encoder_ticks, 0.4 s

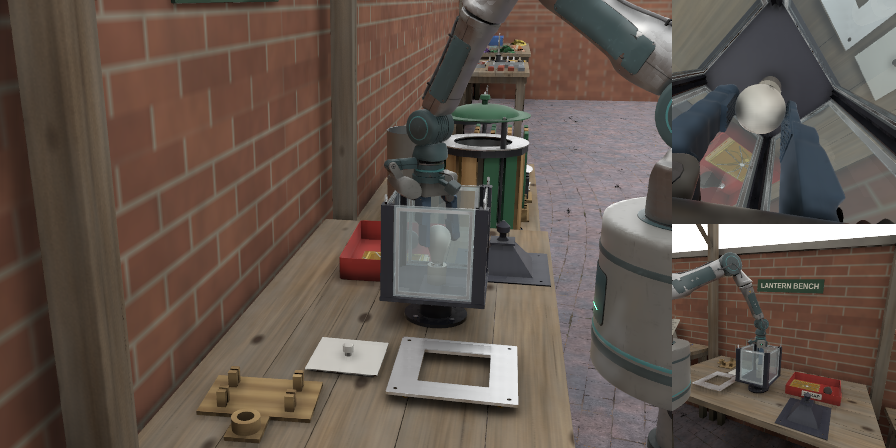R joints 25 50 102 0 28 22, 530 -235 182, 0 0 -100, 74 67 0, 54. Torso joints 327. Base. Camera 169 1272 684, 34 -90 -29, -94 -35 -1
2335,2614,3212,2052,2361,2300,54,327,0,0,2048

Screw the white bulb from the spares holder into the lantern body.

2356,2628,3176,2049,2384,2921,51,327,0,0,2048
